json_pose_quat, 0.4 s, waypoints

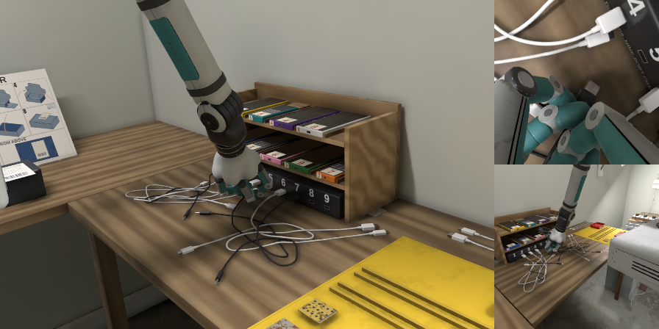R 632 101 17, 31 28 -91, 28 -94 -19, 14, tips 0 -15 133, -21 6 91, 9 13 131, 14 1 116, 11 -10 115. Base. Camera 159 -779 459, 45 82 -34, 86 -50 -7
{"arm": {"position": [0.632, 0.101, 0.017], "rotation": [0.121, -0.969, -0.124, -0.174], "gripper": 0.014, "thumb": [0.000, -0.015, 0.133], "index": [-0.021, 0.006, 0.091], "middle": [0.009, 0.013, 0.131], "ring": [0.014, 0.001, 0.116], "little": [0.011, -0.010, 0.115]}, "base": [0.000, 0.000, 0.000]}

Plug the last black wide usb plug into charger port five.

{"arm": {"position": [0.628, 0.102, 0.017], "rotation": [0.073, -0.979, -0.130, -0.142], "gripper": 0.000, "thumb": [0.000, -0.011, 0.131], "index": [-0.020, 0.006, 0.094], "middle": [0.006, 0.008, 0.127], "ring": [0.013, -0.005, 0.111], "little": [0.013, -0.005, 0.111]}}
